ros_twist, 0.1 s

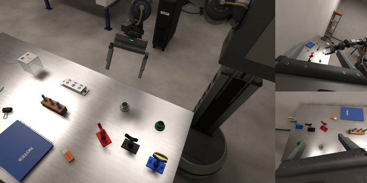R 371 -486 245, 68 9 -73, 26 -96 12, 110. L 403 -75 540, 29 -94 -16, -95 -31 10, 110. Camera 748 -281 671, -58 -22 -78, -43 90 7

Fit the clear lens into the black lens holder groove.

right_twist: {linear: {x: 0.011, y: 0.015, z: -0.095}, angular: {x: 0.40, y: -0.11, z: -0.11}}
right_gripper: {position: 0.110}
left_twist: {linear: {x: 0.000, y: 0.001, z: 0.000}, angular: {x: 0.00, y: 0.00, z: 0.00}}
left_gripper: {position: 0.110}
